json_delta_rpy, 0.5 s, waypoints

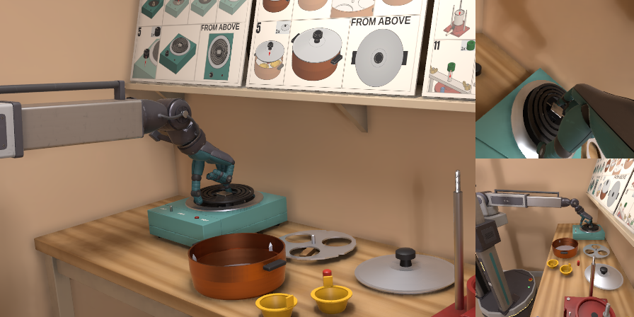R 387 -760 88, -3 2 -100, 35 -94 -3, 44, tips 15 4 122, 15 94 121, 7 32 70, -8 28 64, -17 31 56. Base. Camera -1130 -259 520, 91 -34 -22, -36 -93 -8

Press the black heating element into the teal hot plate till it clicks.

{"arm": {"position": {"x": 0.7, "y": -6.2, "z": 1.4}, "rotation": {"roll": 0.1, "pitch": 0.1, "yaw": 0.0}, "grip": 0.33, "thumb": {"thumb_x": 0.3, "thumb_y": 22.3, "thumb_z": -1.9}, "index": {"index_x": 1.0, "index_y": -23.1, "index_z": 1.9}, "middle": {"middle_x": 0.0, "middle_y": 0.1, "middle_z": 0.0}, "ring": {"ring_x": -0.2, "ring_y": 0.1, "ring_z": -1.6}, "little": {"little_x": 0.5, "little_y": 0.1, "little_z": 0.9}}, "base": {"forward": 0.0, "left": 0.1, "turn_left": 0.0}}
